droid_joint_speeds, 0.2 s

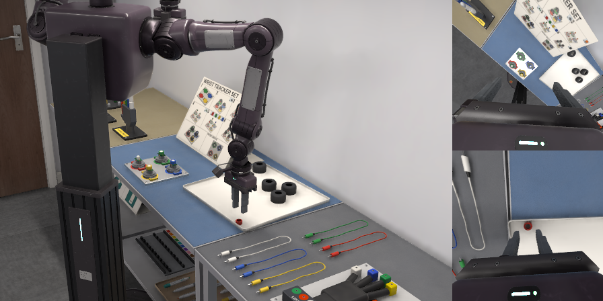R joints 31 102 -118 115 -3 -14 117, 64 -454 68, 0 1 -100, 54 84 1, 34. L joints 152 -5 -131 95 -36 59 -165, 439 -50 501, 0 0 -100, 0 -100 0, 110. Torso joints 855. Base. Camera -1547 -992 971, 87 32 -38, 34 -94 0

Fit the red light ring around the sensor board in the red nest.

[0.00, -0.29, -0.03, -0.24, 0.05, 0.00, 0.12, 0.69, 0.00, -0.01, 0.00, -0.01, 0.00, 0.00, 0.00, 0.00, 0.000, 0.000, 0.000, 0.00]
